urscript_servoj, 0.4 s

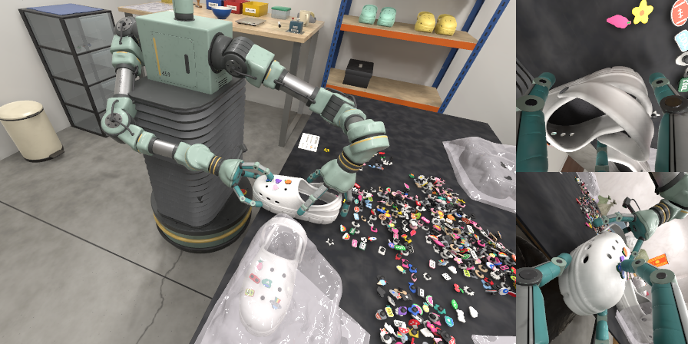R joints 54 -17 -99 77 -4 -7 125, 293 429 53, -4 99 -14, 86 11 50, 89, tips 0 -57 147, 34 21 147, -52 30 147. L joints -22 70 39 91 137 -136 -44, 287 594 56, 1 -26 -97, -4 96 -26, 142, tips 0 82 147, 71 -40 147, -73 -42 146. Torso joints 167. Camera 847 579 583, -73 -24 -64, -36 93 7
servoj([0.9486, -0.2931, -1.7274, 1.3403, -0.0778, -0.1198, 2.1742]) # right
rq_move(95) # right
set_thumb([0.000, -0.057, 0.147]) # right
set_index([0.034, 0.021, 0.147]) # right
set_middle([-0.052, 0.030, 0.147]) # right
servoj([-0.3795, 1.2255, 0.6742, 1.5802, 2.3988, -2.3724, -0.7720]) # left
rq_move(0) # left
set_thumb([0.000, 0.082, 0.147]) # left
set_index([0.071, -0.040, 0.147]) # left
set_middle([-0.073, -0.042, 0.146]) # left
set_torso([0.167])

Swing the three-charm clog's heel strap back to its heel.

servoj([0.9467, -0.2926, -1.7260, 1.3424, -0.0777, -0.1241, 2.1744]) # right
rq_move(122) # right
set_thumb([0.000, -0.049, 0.147]) # right
set_index([0.032, 0.018, 0.147]) # right
set_middle([-0.047, 0.024, 0.147]) # right
servoj([-0.4435, 1.2818, 0.7487, 1.5877, 2.4808, -2.3973, -0.7246]) # left
set_index([0.070, -0.040, 0.147]) # left
set_middle([-0.072, -0.042, 0.147]) # left
